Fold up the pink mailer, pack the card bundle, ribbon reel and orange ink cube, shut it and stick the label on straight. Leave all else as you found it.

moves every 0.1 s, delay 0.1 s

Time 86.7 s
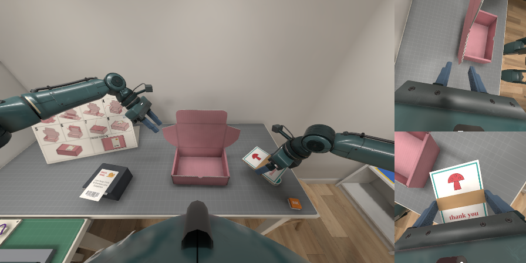C542 R560614329477594525573500568107e624547266 L454590360555584495497496400040e389539298 E500542

R452500504500481500500e481504537
R452500504500481500500e479505536
R453500504500481500500e476507535
R453499504500481500500e473505535
R453500504501481500500
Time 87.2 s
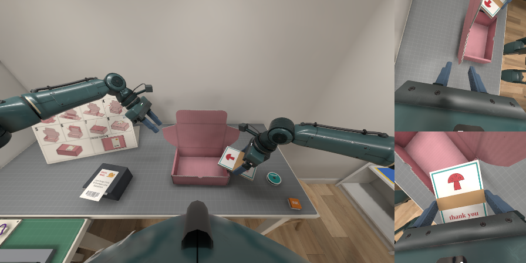C542 R537614331470594516548500588107e615549282 L454590360555584495497496400040e389539298 E500542

R453500504501481500500
R453499504500481500500
R453499503500482500500
R452499504500484500500
R454499504500488500500e460500524
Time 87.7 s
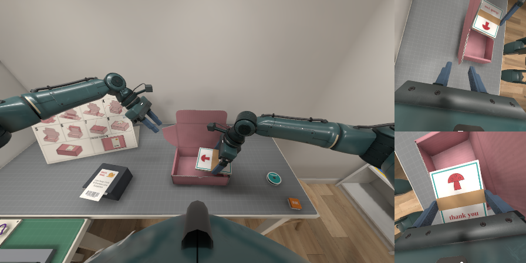C542 R512614334467594505516500599107e597552299 L454590360555584495497496400040e389539298 E500542

R470499503500493501500
R489500501
hold
hold
hold
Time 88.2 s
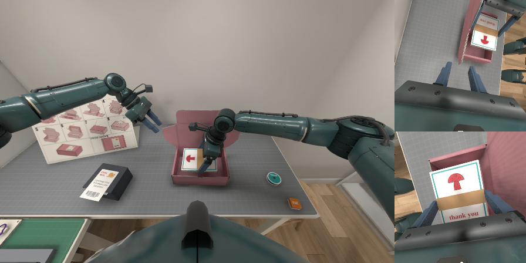C542 R500614335465594501504501600107e586553305 L454590360555584495497496400040e389539298 E500542

hold
R501508506501500499500
R502519511
R501529509
R500535503
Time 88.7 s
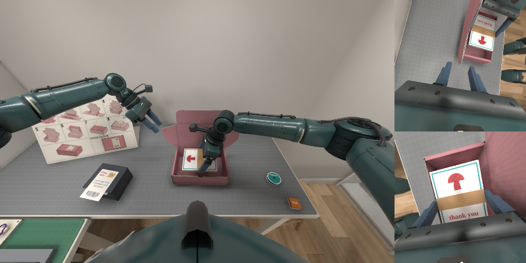C542 R500618337466594502504500600107e586554306 L454590360555584495497496400040e389539298 E500542

R500537501
R500536500
R500525500
R500514500500501500510
R500505500
